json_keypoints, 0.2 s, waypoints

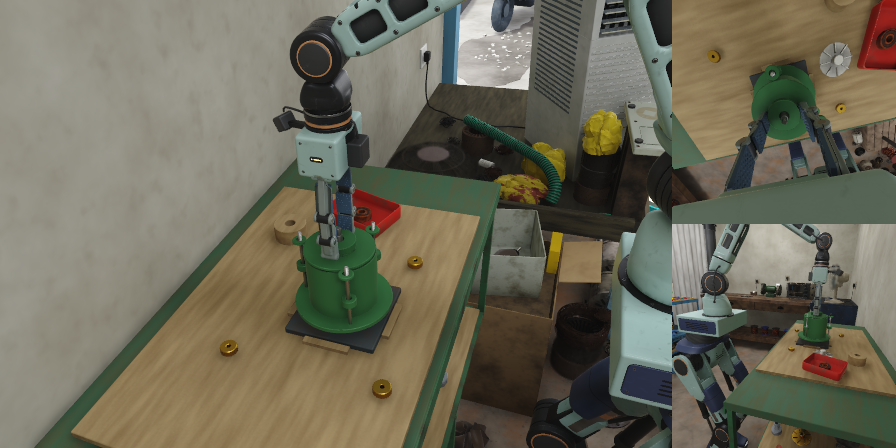R 499 92 173, 0 0 -100, 0 -100 0, 53. Base. Camera 203 735 683, 35 -75 -57, -92 -37 -7
{"arm": {"points": [498.7, 92.6, 293.0, 499.1, 128.8, 172.9, 499.1, 55.8, 173.1]}, "base": [0.0, 0.0, 0.000]}

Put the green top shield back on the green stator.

{"arm": {"points": [498.7, 92.2, 290.3, 499.1, 122.1, 170.3, 499.2, 61.8, 170.4]}, "base": [0.0, -0.1, 0.000]}
